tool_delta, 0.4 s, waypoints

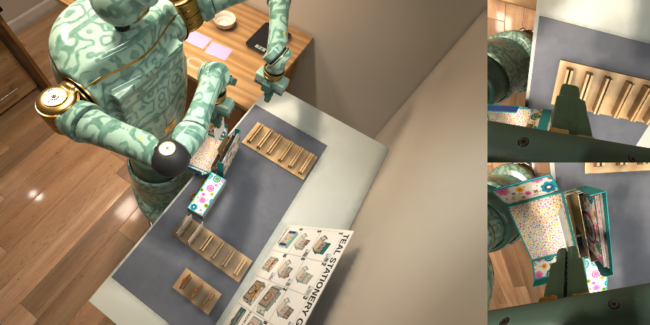R -32 860 588, 5 99 -10, 91 -9 -40, 1. L 149 879 724, -1 100 0, 83 1 -55, 0. Base. Camera 1875, 6 89 46, 100 -7 0

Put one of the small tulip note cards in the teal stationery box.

R500512539500500500499 L500500500 B500500500
